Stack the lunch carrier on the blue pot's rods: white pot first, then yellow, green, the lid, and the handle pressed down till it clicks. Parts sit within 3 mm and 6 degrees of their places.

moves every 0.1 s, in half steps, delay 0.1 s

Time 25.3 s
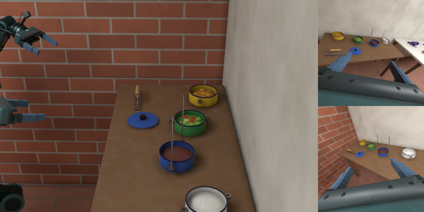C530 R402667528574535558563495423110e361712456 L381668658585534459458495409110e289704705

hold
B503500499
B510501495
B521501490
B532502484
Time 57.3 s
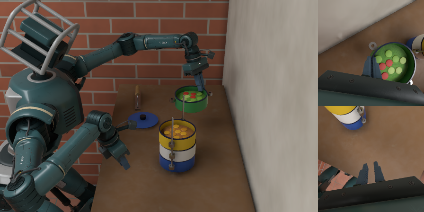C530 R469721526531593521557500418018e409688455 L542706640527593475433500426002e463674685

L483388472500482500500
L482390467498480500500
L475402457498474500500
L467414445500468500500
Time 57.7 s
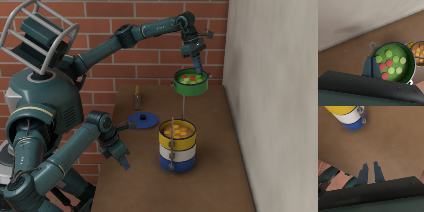C530 R469720526531593521557500417018e409688455 L539683634530593479442500418002e463662678

L462436437500464500500
L458456432498462500500
L458476430498462500500
L456488430498462500500
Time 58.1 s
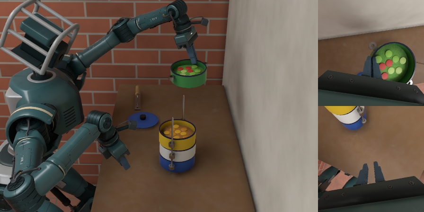C530 R469721526531593521557500418018e409688455 L530668620534593488468500405002e461651667

L457500428498462500500
L457506428498460500500
L456514430498462500500
L456518430498462500500e496480451
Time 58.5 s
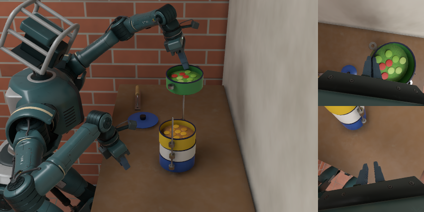C530 R469721526531593521557500418018e409688455 L521668605536593499496500400002e460647659

L456522432498462500500
L460522434498466500500
L472518454498476500500
L481510471498484500500
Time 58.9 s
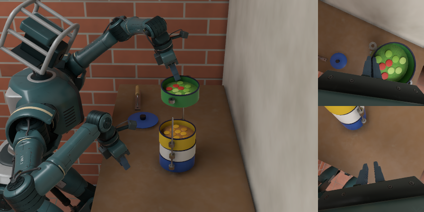C530 R469721526531593521557500417018e409688455 L513673592535594507519501402002e460645650

L492504487
L497500494
L498498498498498498500
L498498500
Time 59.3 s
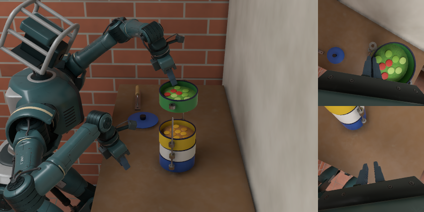C530 R469721526531593521557500418018e409688455 L511674588534594510526500403002e460644647

hold
hold
hold
L500510500496500501500
L500522500492500503500
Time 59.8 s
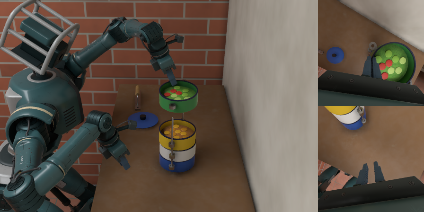C530 R469721526531593521557500418018e409688455 L511674588535593510527500404002e460644647

L502542500488500502500
L502552500488500502500
L500548500
L500534500
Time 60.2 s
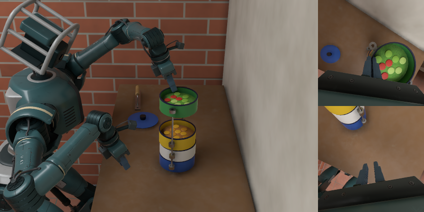C530 R469721526531593521557500418018e409688455 L511684588532595503527494404002e463649652

L498528500
L500532500
L500546500
L500558500498502500500
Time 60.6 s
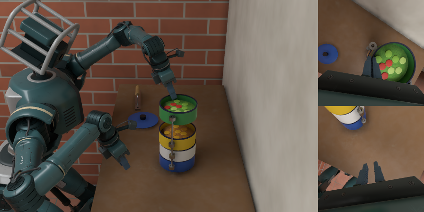C530 R469720526531593521557500417018e409688455 L511690588532595503527494404002e464651654

L498554500
L498542500
L498528500
L500520498
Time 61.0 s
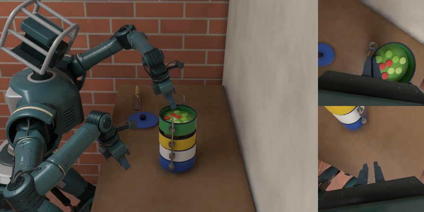C530 R469720526531593521557500418018e409688455 L511702588532595503527494404002e466656656

hold
L498502500
hold
hold
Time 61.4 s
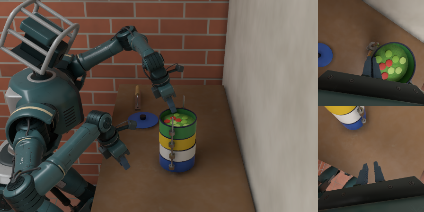C530 R469720526531593521557500418018e409688455 L511703588533594503527494404002e467656656

L500502500500500500516
hold
hold
hold
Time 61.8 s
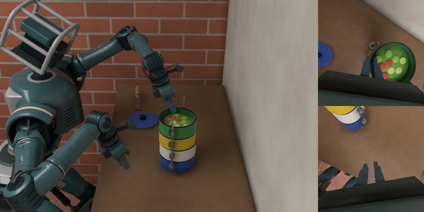C530 R469721526531593521557500418018e409688455 L511703588533594503527494404012e467656656

L500500500
hold
hold
L500476500
L499452504
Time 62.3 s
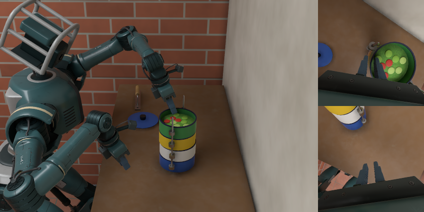C530 R469721526531593521557500418018e409688455 L511702588533594503527494404018e466656656

L487444523502506500500
L474454549502514502540
L463482572502520502540
L455510587502524500540
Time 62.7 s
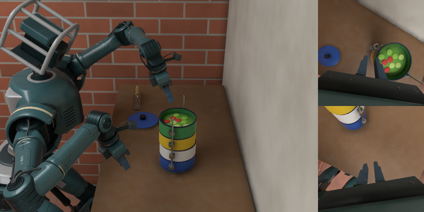C530 R469721526531593521557500418018e409688455 L507693595532595501521494402024e464653661

L452528591504526501500e466518607
L452534591504524502500e461524602
L455540587504524502500
L455546587504524502500
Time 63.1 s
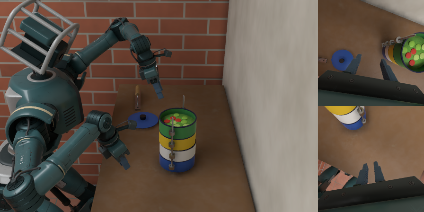C530 R469721526531593521557500418018e409688455 L498699614533594497503496400060e457656682

R500500500 L455552583504524502500
L458558577502522502500
L460568574502520502500
L463574568502518502500
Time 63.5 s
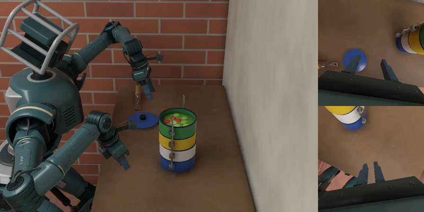C530 R469721525531593521557500418018e409688455 L488712633532595493485498401060e443670705

L466580560504516502500
L471586553502516500500
L476586543502514500500
L480580534502510502500e456532527
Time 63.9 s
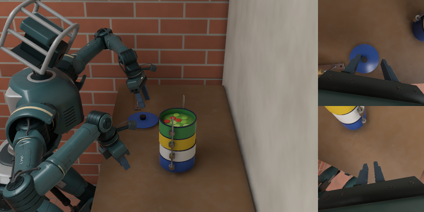C530 R469721525531593521557500418018e409688455 L482727643531595491475499403060e434679714

L485560522500506502500
L492536513500504500500
L497518506
L500508502
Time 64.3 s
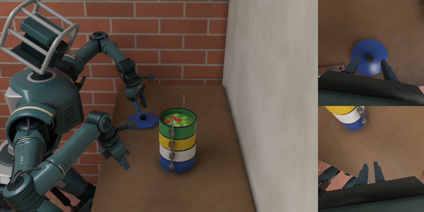C530 R469721526531593521557500418018e409688455 L480739648530595490470499405060e427684718

hold
hold
hold
L500514500
L502530500500500500460
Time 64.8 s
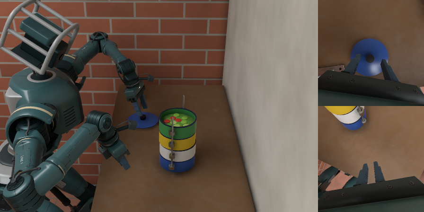C530 R469721525531593521557500418018e409688455 L480739648530595490470500404060e427685718

L502538500498500500460
L502534500498500500460
L500522502500500500460
L500508500500500500464
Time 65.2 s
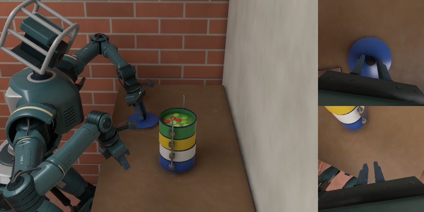C530 R469721526531593521557500418018e409688455 L480747648530595490470499404031e427687718

L500500500
hold
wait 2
L500486500
L500466500
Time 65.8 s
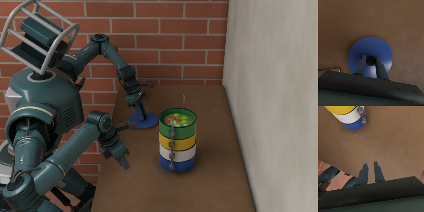C530 R469721525531593521557500418018e409688455 L480747648530595490471499404027e427687718

L502434496
L505410489
L513398475502498500500e530454484
L519398464
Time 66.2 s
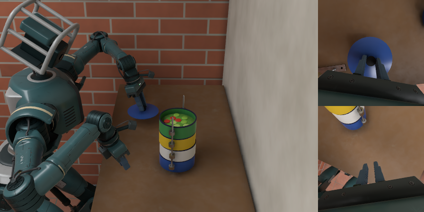C530 R469721526531593521557500418018e409688455 L481732646530595490470499404027e427684718

L524400451
L527404443
L528406439500500498500
L528408439e547438444
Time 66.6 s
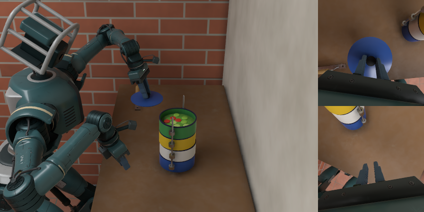C530 R469721526531593521557500417018e409688455 L486709634530595490471499404027e441670707

L530410437
L530410437
L533414434
L534416426
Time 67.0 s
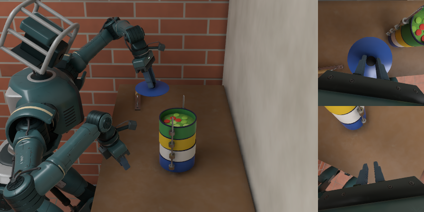C530 R469721526531593521557500418018e409688455 L492692622530595490471499404027e448660697

L536426420
L539436414
L544450409
L547464401e524468392
